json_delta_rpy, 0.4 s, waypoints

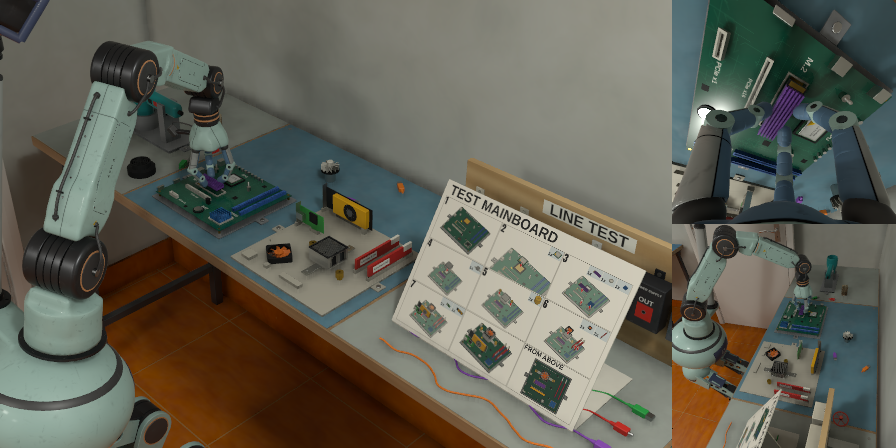R 469 217 39, 0 0 -100, 100 0 0, 26, tips 0 -23 147, 17 11 146, -17 10 146. Base. Camera -658 -1385 1148, 58 61 -54, 72 -69 0

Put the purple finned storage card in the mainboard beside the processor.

{"arm": {"position": {"x": 0.8, "y": -0.5, "z": -1.8}, "rotation": {"roll": 0.3, "pitch": 0.0, "yaw": 0.0}, "grip": 0.08, "thumb": {"thumb_x": 0.0, "thumb_y": 5.8, "thumb_z": -2.1}, "index": {"index_x": -0.9, "index_y": -3.7, "index_z": -0.9}, "middle": {"middle_x": 0.4, "middle_y": -4.0, "middle_z": -1.0}}, "base": {"forward": 0.1, "left": 0.0, "turn_left": 0.0}}
